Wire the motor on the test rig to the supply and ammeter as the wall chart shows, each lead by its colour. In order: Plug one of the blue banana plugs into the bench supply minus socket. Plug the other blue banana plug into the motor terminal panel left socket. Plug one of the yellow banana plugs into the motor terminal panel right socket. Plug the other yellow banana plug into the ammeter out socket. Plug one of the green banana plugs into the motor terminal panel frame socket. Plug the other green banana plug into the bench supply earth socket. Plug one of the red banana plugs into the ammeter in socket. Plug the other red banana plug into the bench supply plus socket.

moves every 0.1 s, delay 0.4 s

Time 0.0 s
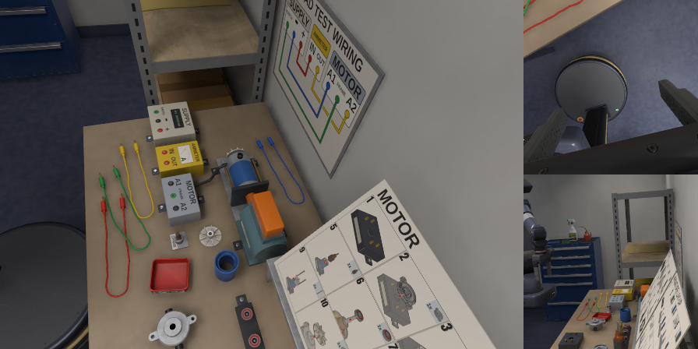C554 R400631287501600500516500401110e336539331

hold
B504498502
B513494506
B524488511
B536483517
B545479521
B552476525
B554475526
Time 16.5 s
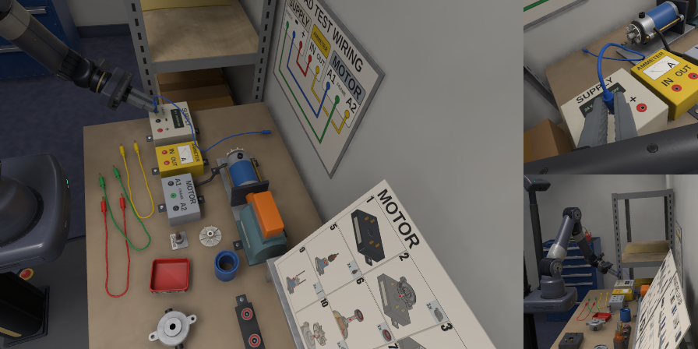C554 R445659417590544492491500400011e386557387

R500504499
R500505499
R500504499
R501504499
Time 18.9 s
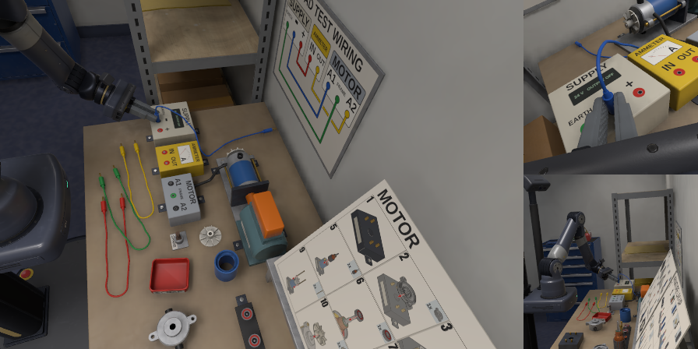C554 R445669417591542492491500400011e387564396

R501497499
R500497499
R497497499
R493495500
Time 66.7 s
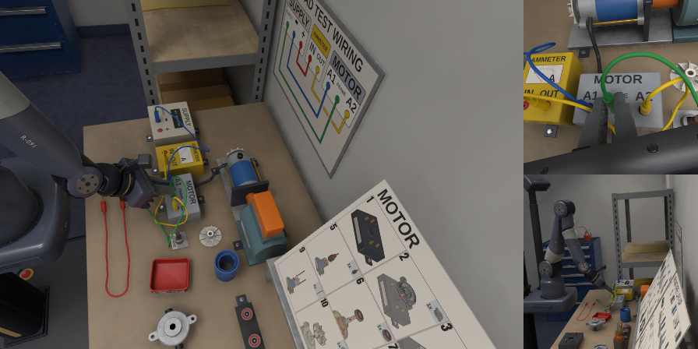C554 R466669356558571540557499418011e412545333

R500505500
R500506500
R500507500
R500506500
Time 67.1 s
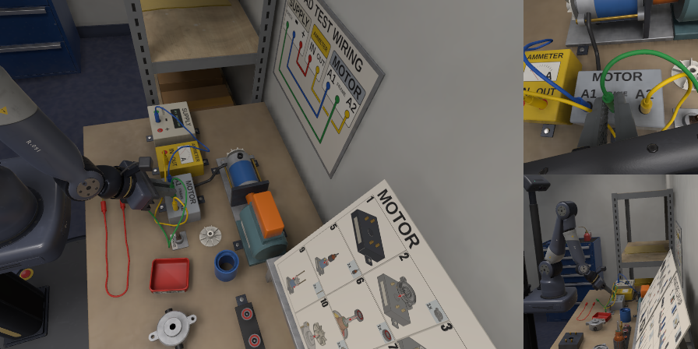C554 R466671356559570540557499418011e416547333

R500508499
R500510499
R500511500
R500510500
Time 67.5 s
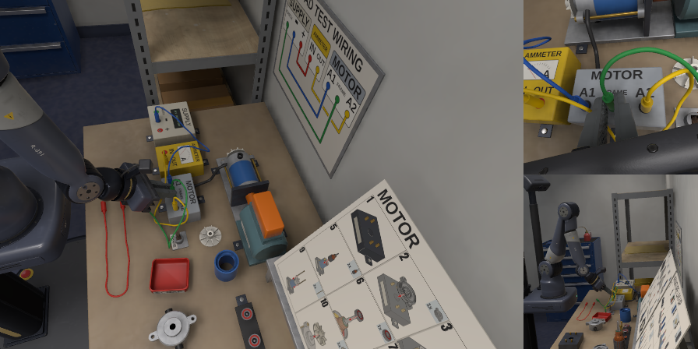C554 R466672356559570540557498418011e418548333

hold
R500506500
hold
R500506500498500502510
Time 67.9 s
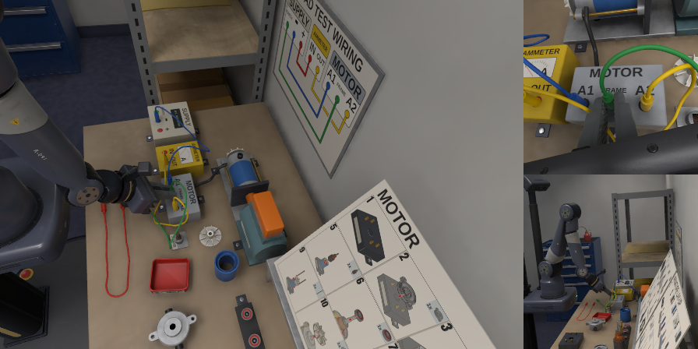C554 R466674356560569540557498418011e421549332

R500504500498500502509
R500501500
R501496500
R500496499
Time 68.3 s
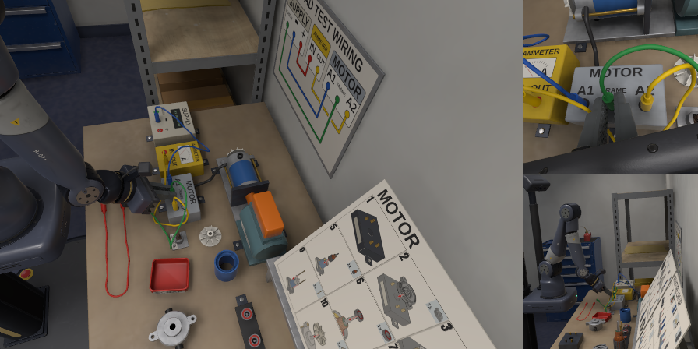C554 R466674356560569540557498418011e421549332

R499497499
R498495498
R495488497
R493480495
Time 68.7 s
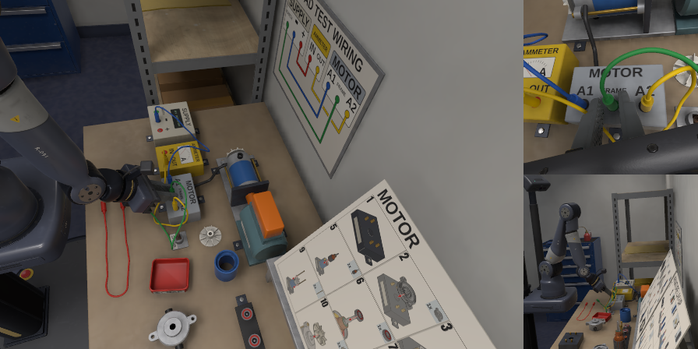C554 R466674356559571539557498418020e420549333

R491474494500502500500
R491473493499504500500
R496477494497507500500
R503484498496510501500
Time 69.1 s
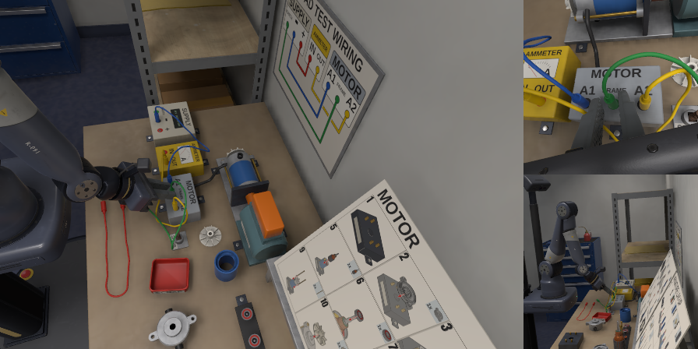C554 R464669355558571539557498418020e411545332

R505490502497513503500
R503493503498516505500
R499495504500517508500
R496497505502517511503
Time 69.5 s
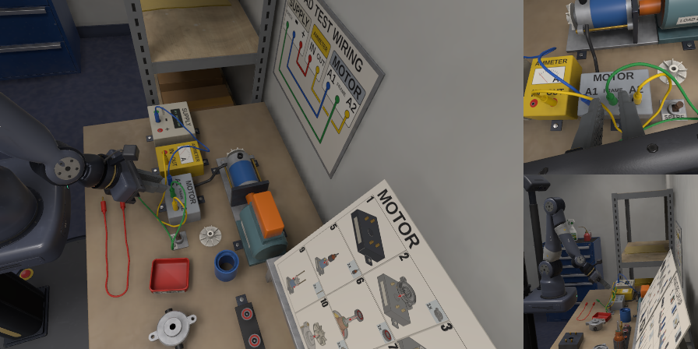C554 R462659353562573530549495413020e392539333

R494498505504517512500
R492498505505516512500
R489499506507516514500
R486500508509518517500
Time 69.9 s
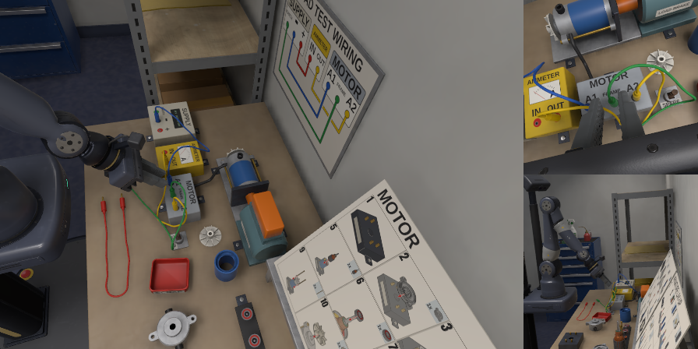C554 R462656355558580515525500403020e385538334

R482502508510519520500
R478504509512519523500
R475508511513519525503
R472512512513518527500
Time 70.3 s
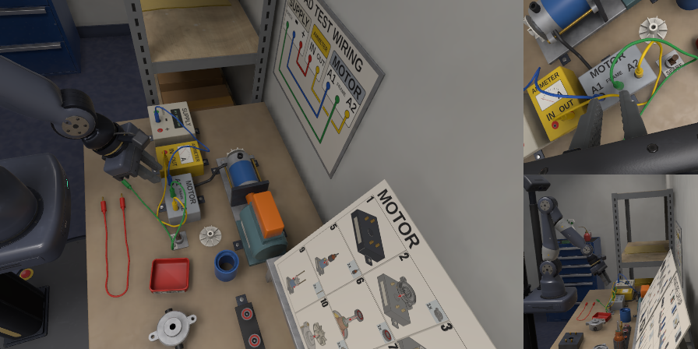C554 R458656358543589511498513401023e382538334

R470518512512517529504
R469525512510515531500
R471531511507512531505
R474536509505510529500
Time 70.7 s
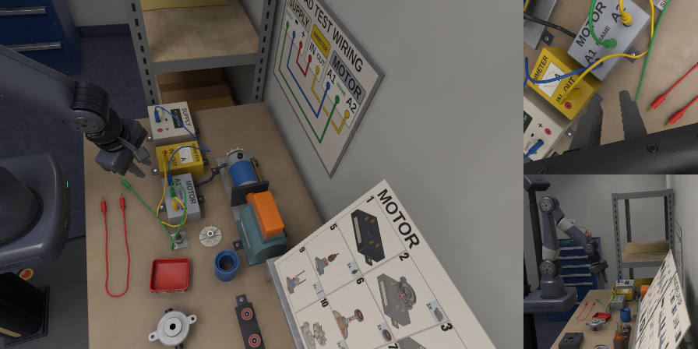C554 R447659363513597521463524410023e387538335

R480535506503507524500
R486530505502506519500
R491523503501504513500
R495514501501502508500
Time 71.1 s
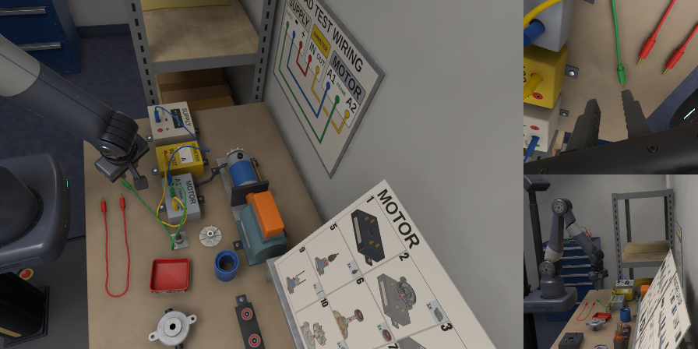C554 R434673368475591534438512423028e411545340

R498506500
R499502500500500501500
hold
hold
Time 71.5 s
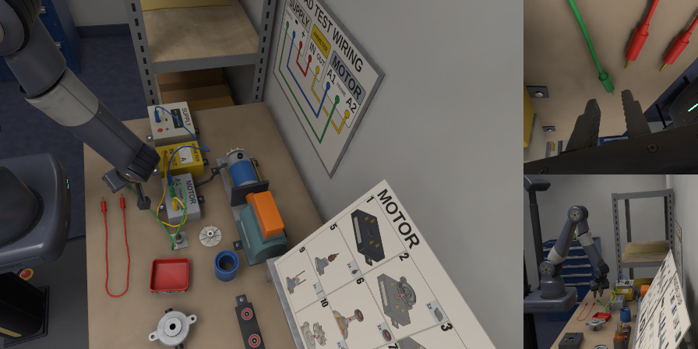C554 R430683370458582539432499427028e428555342

hold
R501501499500499499500
R502503498500498499497
R502505498
R501507498501499499494
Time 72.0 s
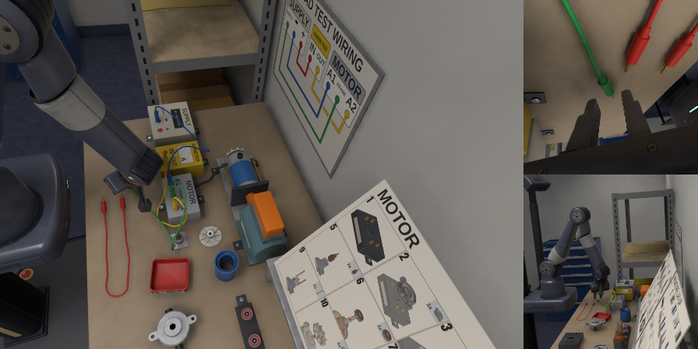C554 R430684370457582539432499427028e429556343

R500507499
R500506499
R500505499
R500504499
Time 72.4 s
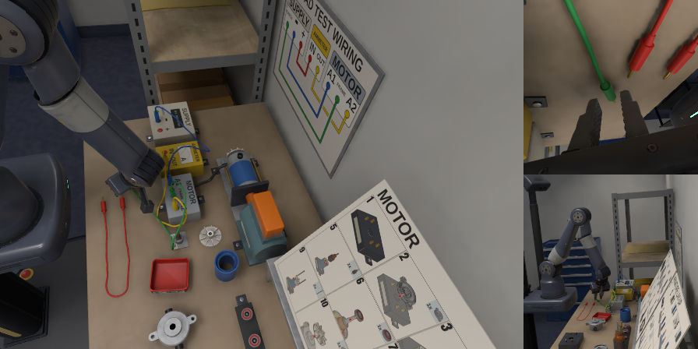C554 R431686370457582538433500425022e432557343

R500503500
R500502500
hold
R499501500500500500478
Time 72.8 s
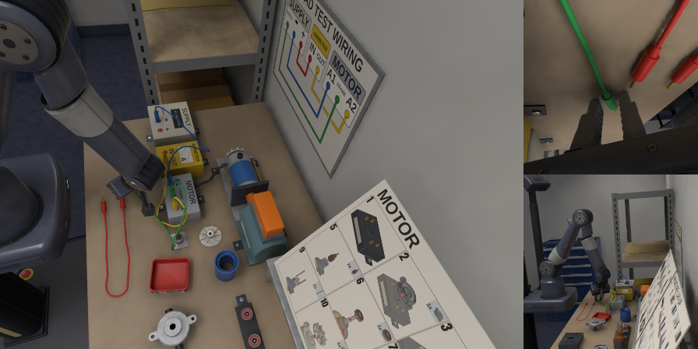C554 R431689370457582538434500425022e434559343

hold
hold
hold
hold
hold
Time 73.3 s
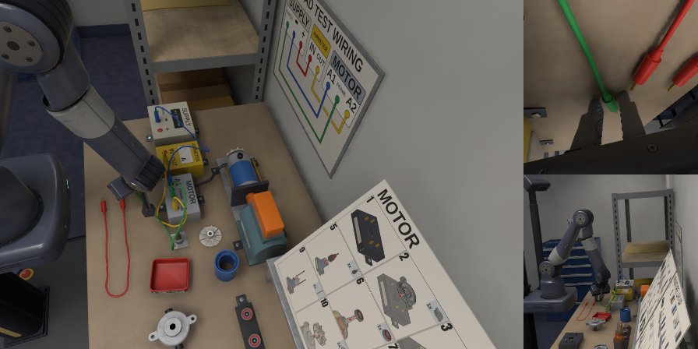C554 R431689370457582538434500425012e434559343

R499498499498498499500
R498493499497496497500
R495483499494493494500
R492472499491488491500
R489463502489483486500
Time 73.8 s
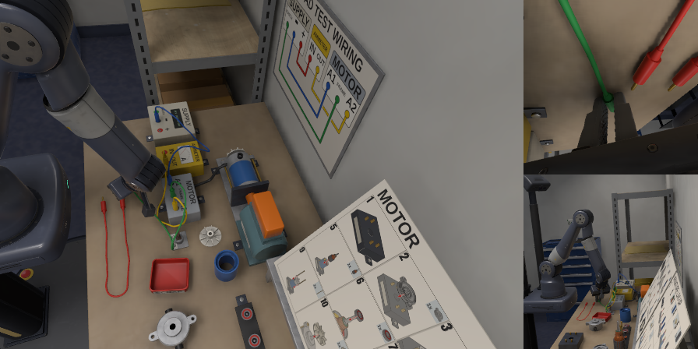C554 R431689369457583537434500425011e433559343

R488457506488480481500
R490454511489479477500
R493456514492480476500
R497458518495481474500
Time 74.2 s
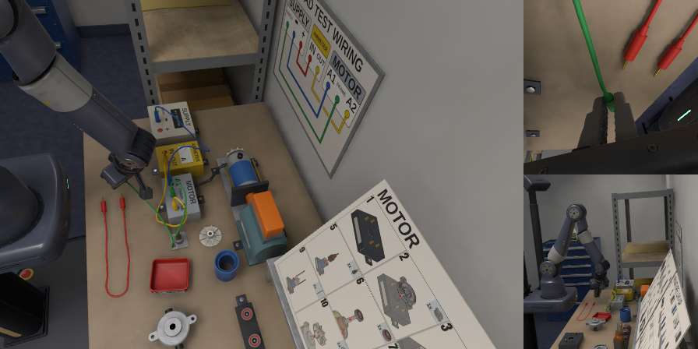C554 R428677370465592519448498414011e414547346

R499461520497482474500
R500464523500485475500
R502467525502487476500
R503469526503489477500
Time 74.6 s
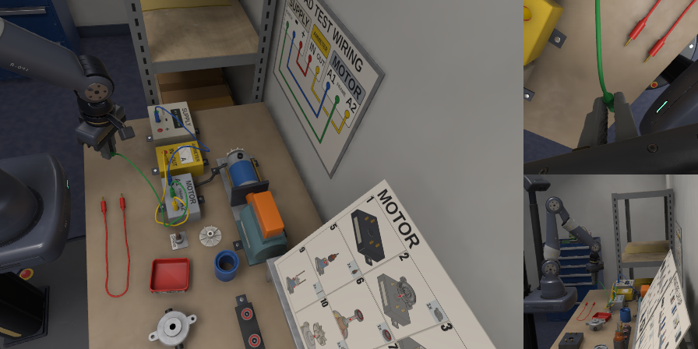C554 R425658376499600499476499403011e382538338

R504472528504491478500
R505476530505492479500
R505479531506493481500
R506485532506494482500
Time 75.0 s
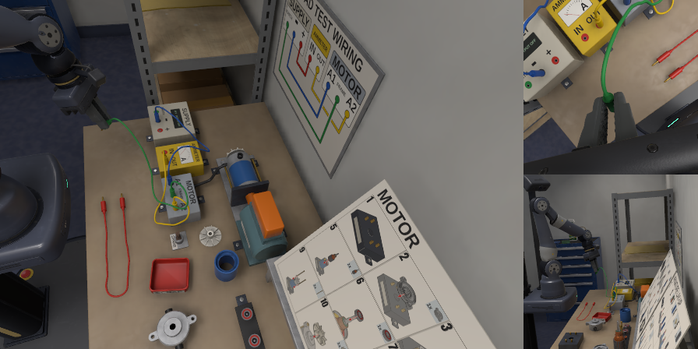C554 R425643387536593503497504400011e372538325

R508491533505495483500
R510500535504496484500
R512509537503496485500
R514524535500497488500
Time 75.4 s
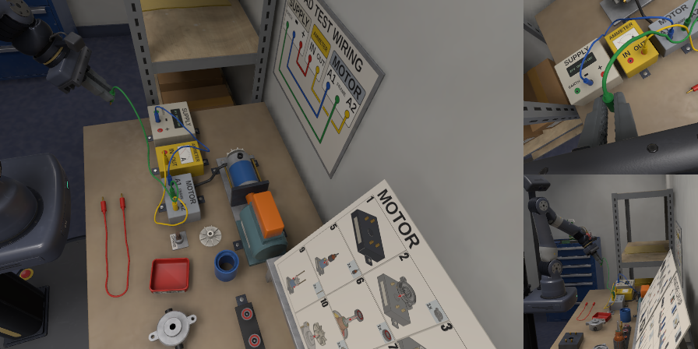C554 R427633401561578514510510401011e375538327

R517537533497498490500
R518544525495498493500
R517546516494499496500
R514538508495500498500
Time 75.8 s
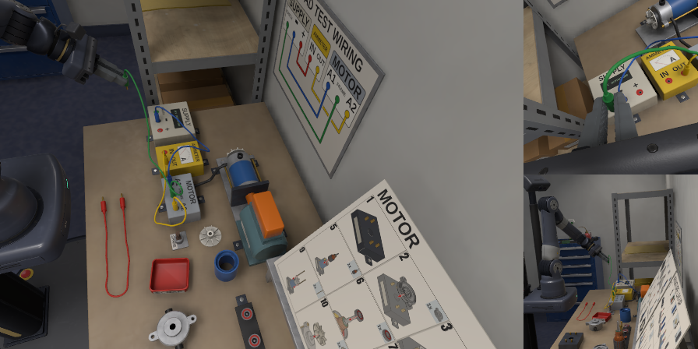C554 R432638417576562520517510402011e379539349

R511528503497501499500
R507516500
R504509499499500500500
hold
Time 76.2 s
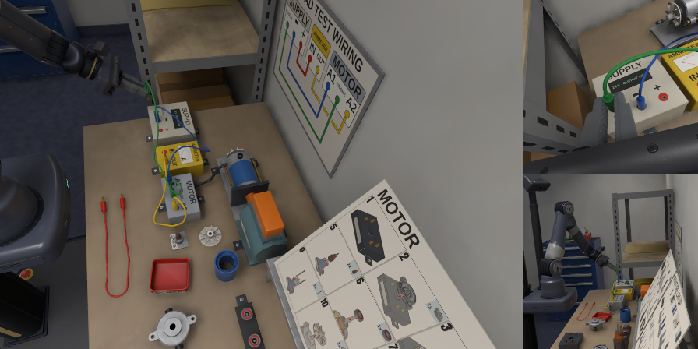C554 R440656426580558516519500402011e384549375

hold
hold
hold
hold
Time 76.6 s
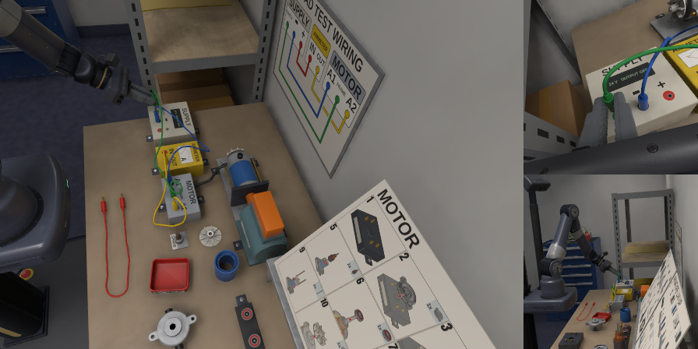C554 R442662426580558515519499402011e386552380

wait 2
R500501499
R500503499
R500504500
R500504500
R500504500
R500505499
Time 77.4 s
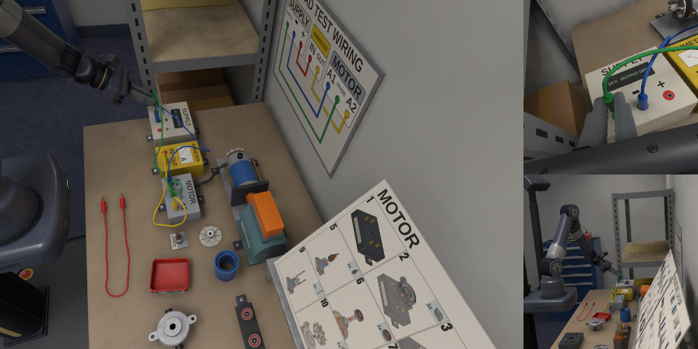C554 R442662426580558514519499402011e387552381

R500505499
R500505499
R500506499
R501505499
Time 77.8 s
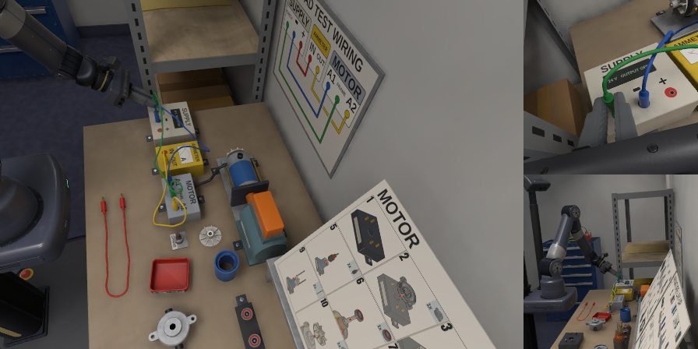C554 R442664426580558514519499402011e387554383

R501506499
R501507499500500500500
R501506499
R501507499
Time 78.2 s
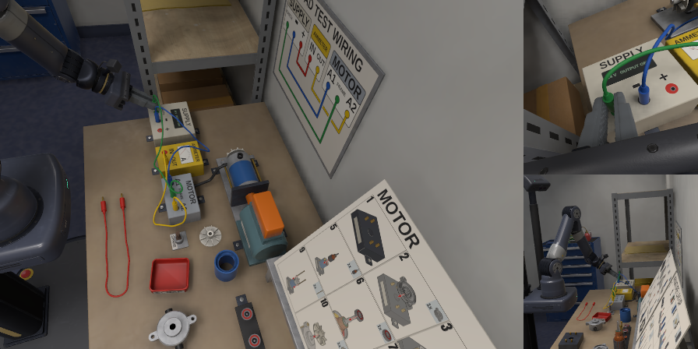C554 R441666426580558515519499402011e387555384

R501508499
R501510499
R501508499
hold
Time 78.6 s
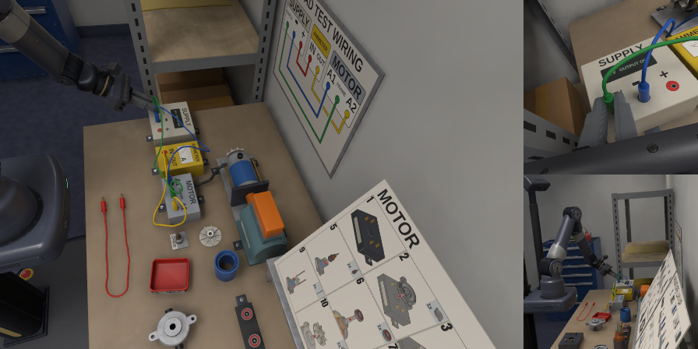C554 R441668426581557515519499402011e387556386

hold
R501503499499500502510
R501499499499500502509
hold
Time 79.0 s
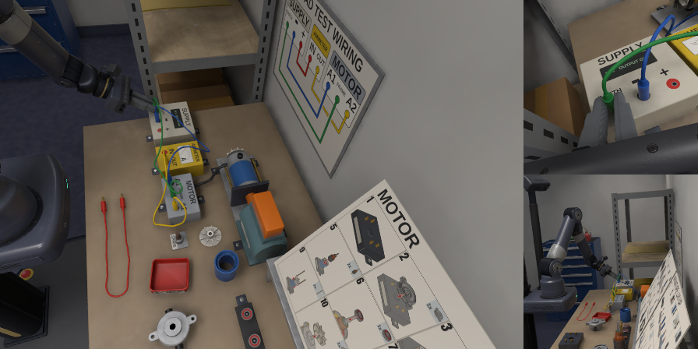C554 R441669426582556515519499402011e387557388

R500497498
R498497498
R494494498
R486488496
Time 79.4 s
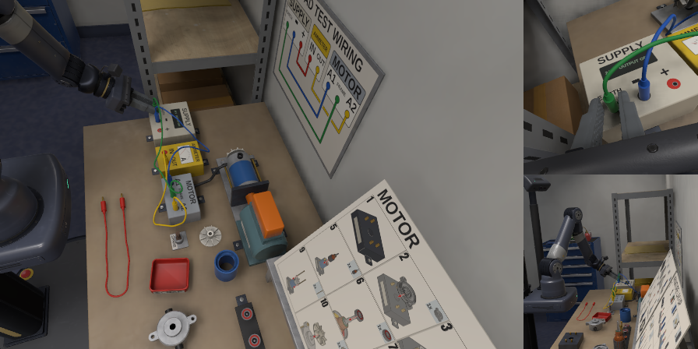C554 R442669426581557514519498402020e387557387

R478481494
R468473489500498502500
R463470482498496504500
R468476467494498507500
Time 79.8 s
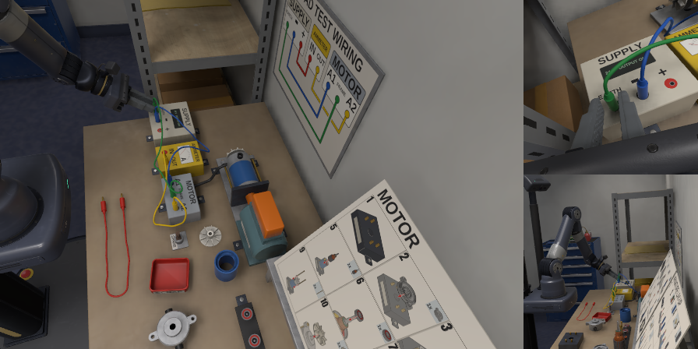C554 R438666426580558514519499402020e385554384

R478486454490501510500
R489497449488505513500
R496505449487508515500
R500509452488511517500
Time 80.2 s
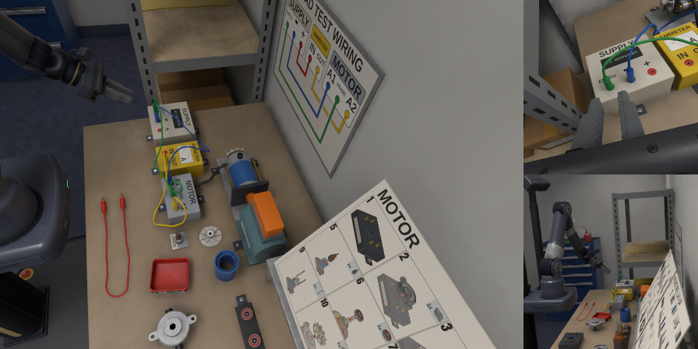C554 R424655418576563515522496403020e377544367

R502511454490513518500
R502512456492515519500
R501513459494516520503
R500513463496517521500
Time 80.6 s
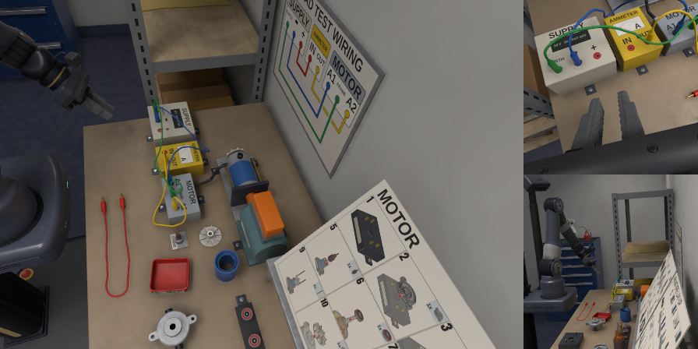C554 R420655396561579496514483402020e378540351

R500512467499518521500
R500512469502519521500
R499512472504519520500
R499511475506520518500
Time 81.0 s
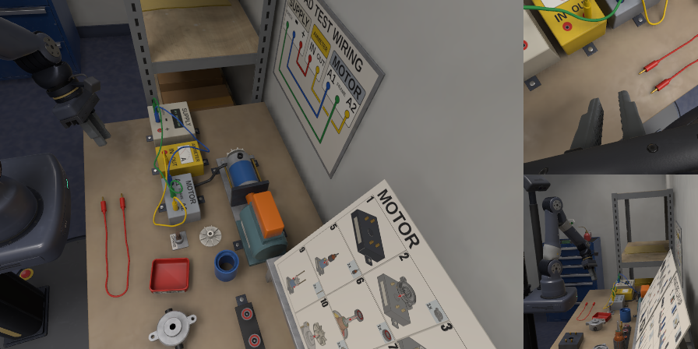C554 R420661379531592478498477403023e382539346

R499511478508521516500
R500511480510521515503
R500510482511521514500
R500510483512522512500
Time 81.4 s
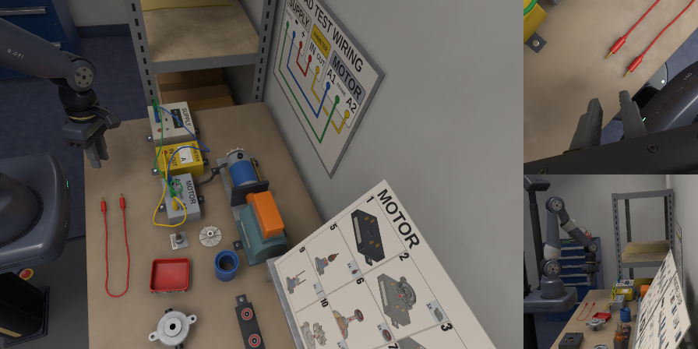C554 R420666367496598480476480405023e389539344

R501510484512522510500
R501511485513523509500
R501512487514524508500
R501513488515526507500
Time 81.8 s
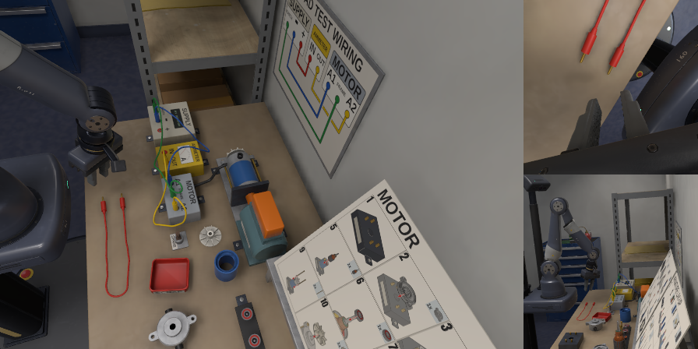C554 R420671359472596503449488415026e399541341

R502514488514526507503
R501515491513524506500
R500515495511519504500
R500512498508512503500
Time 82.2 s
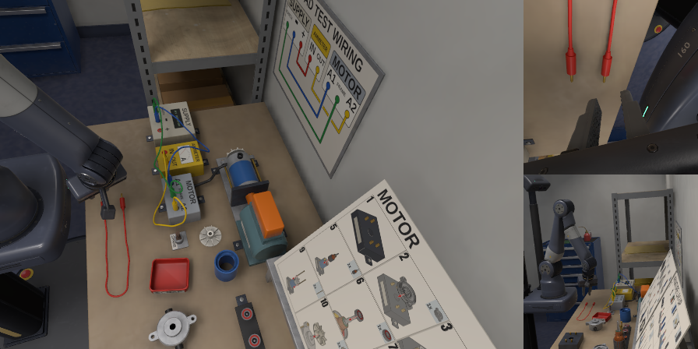C554 R421676353468588535422497437026e412545332

R501507500504506502500
R500503500501503500500
hold
R499500500500500500500
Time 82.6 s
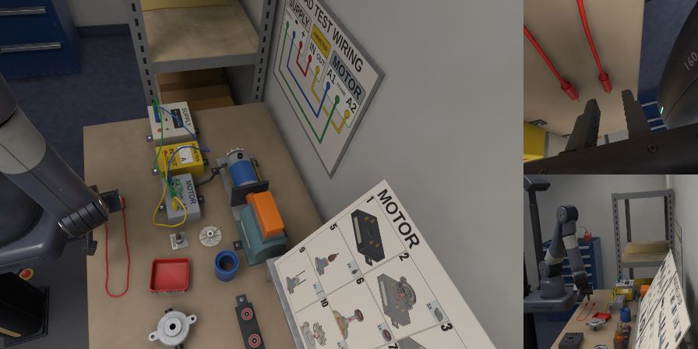C554 R421683350475577558407499462029e426553318

hold
R500500500500500500496
R500504501
R499509501500500500495
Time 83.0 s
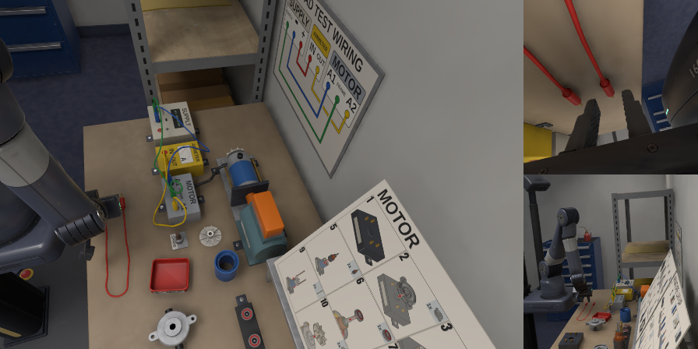C554 R421684350477577560406500465029e427555317

R499510502
R500507501
R500505501
R500504500
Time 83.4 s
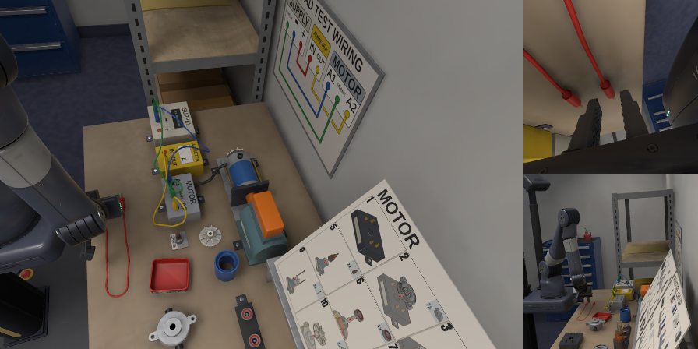C554 R421686350477577560407499464022e429556317

R500503500
R500502500
hold
R499501500500500500478
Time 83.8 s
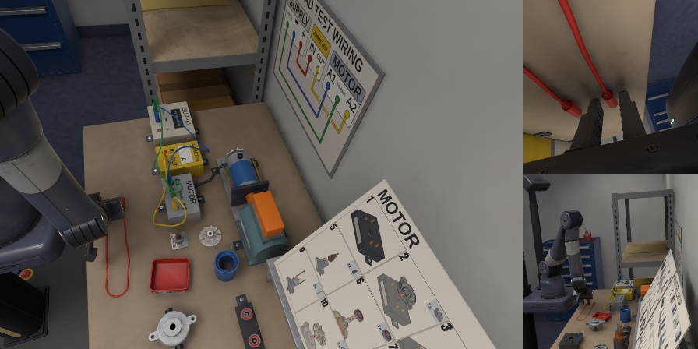C554 R421688351477577560407499464022e433559316

hold
hold
hold
hold
hold
